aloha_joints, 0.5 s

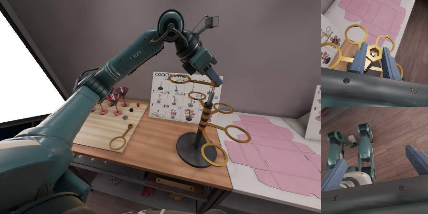R joints 145 72 -97 139 -43 106 -107, 216 -251 306, 0 0 -100, 0 -100 0, 110. L joints 91 33 -56 100 -88 76 6, 493 18 372, 34 -66 -67, -89 -46 0, 27. Torso joints 330. Base. Head 25 34. Camera 110 37 496, 75 35 -56, 43 -90 0
[1.595, 0.577, -0.983, 1.753, -1.528, 1.319, 0.111, 0.25, 2.537, 1.254, -1.693, 2.422, -0.756, 1.848, -1.873, 1.00, 0.330, 0.000, 0.000, 0.000, 0.440, 0.600]

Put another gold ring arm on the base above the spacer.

[1.502, 0.614, -1.015, 1.829, -1.590, 1.249, 0.113, 0.00, 2.537, 1.255, -1.692, 2.422, -0.755, 1.848, -1.874, 1.00, 0.330, 0.000, 0.000, 0.000, 0.440, 0.600]
